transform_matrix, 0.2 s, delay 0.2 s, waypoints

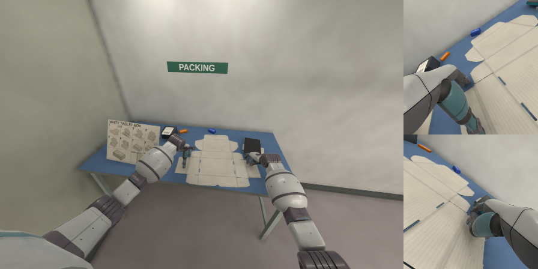R 865 -128 800, 12 4 -99, 95 29 12, 0, tips 45 96 117, 40 139 148, 7 50 80. L 770 338 827, -10 -2 -100, -97 -21 10, 119, tips 21 14 152, 30 -130 154, 6 -131 154. Base. Head 17 36. Camera 130 24 1551, 78 23 -58, 29 -96 0
right matrix: -0.291 0.950 0.118 0.865 0.957 0.288 0.039 -0.128 0.003 0.124 -0.992 0.800; gripper: 0.000; thumb: 0.045 0.096 0.117; index: 0.040 0.139 0.148; middle: 0.007 0.050 0.080
left matrix: 0.215 -0.972 -0.097 0.770 -0.977 -0.214 -0.020 0.338 -0.001 0.099 -0.995 0.827; gripper: 0.119; thumb: 0.021 0.014 0.152; index: 0.030 -0.130 0.154; middle: 0.006 -0.131 0.154
base: 0.000 0.000 0.000
head: 0.289 0.620

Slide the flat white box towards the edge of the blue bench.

right matrix: -0.282 0.953 0.106 0.820 0.959 0.281 0.031 -0.137 0.000 0.111 -0.994 0.799; index: 0.040 0.130 0.151
left matrix: 0.210 -0.970 -0.121 0.731 -0.978 -0.208 -0.032 0.335 0.006 0.125 -0.992 0.822; gripper: 0.112; thumb: 0.021 0.013 0.152; middle: 0.006 -0.127 0.155
base: 0.000 0.000 -0.001
head: 0.282 0.622
